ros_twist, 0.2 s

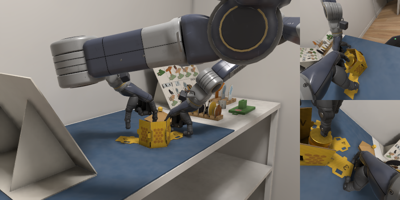R 534 -64 5, 0 0 -100, 99 14 0, 28, tips 16 17 107, 16 77 108, 6 44 72, -10 41 63, -21 39 58. L 530 103 80, 0 -2 -100, 16 99 -2, 53, tips 15 0 125, 15 -93 125, 7 -44 74, -10 -40 66, -21 -39 59. Base. Camera -196 596 340, 79 -58 -21, -59 -81 0

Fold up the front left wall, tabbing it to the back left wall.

right_twist: {linear: {x: -0.001, y: 0.020, z: 0.088}, angular: {x: -0.19, y: -0.05, z: 0.01}}
right_gripper: {position: 0.014}
right_thumb: {thumb_x: 0.000, thumb_y: 0.000, thumb_z: 0.000}
right_index: {index_x: 0.001, index_y: -0.005, index_z: 0.000}
right_middle: {middle_x: 0.000, middle_y: 0.000, middle_z: -0.012}
right_ring: {ring_x: 0.000, ring_y: 0.000, ring_z: -0.011}
right_little: {little_x: 0.002, little_y: 0.003, little_z: -0.005}
left_twist: {linear: {x: 0.000, y: 0.000, z: 0.000}, angular: {x: 0.00, y: 0.00, z: 0.00}}
left_gripper: {position: 0.052}
left_thumb: {thumb_x: 0.000, thumb_y: 0.000, thumb_z: 0.000}
left_index: {index_x: 0.000, index_y: 0.000, index_z: 0.000}
left_middle: {middle_x: 0.000, middle_y: 0.000, middle_z: 0.000}
left_ring: {ring_x: 0.000, ring_y: 0.000, ring_z: 0.000}
left_little: {little_x: 0.000, little_y: 0.000, little_z: 0.000}
cmd_vel: {linear: {x: 0.000, y: 0.000}, angular: {z: 0.00}}
